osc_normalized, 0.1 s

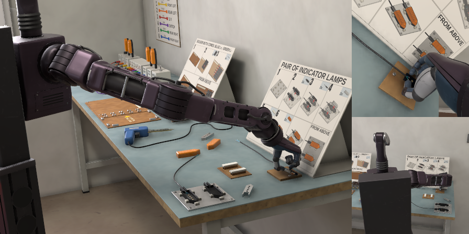R 518 -538 11, 0 0 -100, 92 -39 0, 7, tips 14 25 91, 15 52 92, 5 37 57, -8 35 51, -18 34 46. Base. Camera -716 -1482 615, 63 73 -26, 74 -67 -7

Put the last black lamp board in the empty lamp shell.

[-0.021, 0.032, 0.059, 0.000, 0.000, 0.000, 1.00, -0.001, 0.010, -0.008, 0.000, -0.010, -0.005, 0.000, 0.000, -0.006, 0.000, 0.000, 0.000, -0.001, 0.000, -0.006, 0.000, 0.000, 0.000]
